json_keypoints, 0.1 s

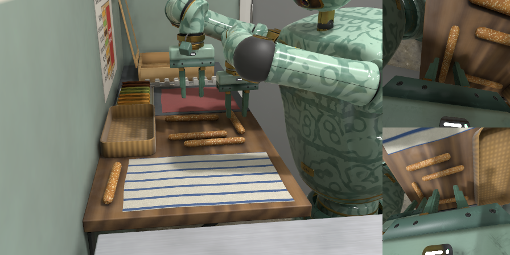R 457 -125 126, 0 1 -100, 96 -29 0, 35. L 312 -153 37, -1 -1 -100, 97 -23 -1, 35. Base. Camera 810 809 448, -32 -86 -39, -93 36 -2
{"right": {"points": [457.7, -125.4, 245.7, 431.1, -116.8, 125.8, 483.7, -132.4, 125.6]}, "left": {"points": [313.2, -151.4, 157.4, 338.8, -159.0, 37.3, 285.5, -146.3, 37.6]}, "base": [0.0, 0.0, 0.000]}

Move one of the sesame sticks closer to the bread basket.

{"right": {"points": [457.8, -125.3, 245.7, 431.2, -116.6, 125.8, 483.8, -132.3, 125.5]}, "left": {"points": [314.0, -151.0, 147.9, 339.4, -159.1, 27.8, 286.1, -146.4, 28.1]}, "base": [0.2, 0.0, 0.000]}
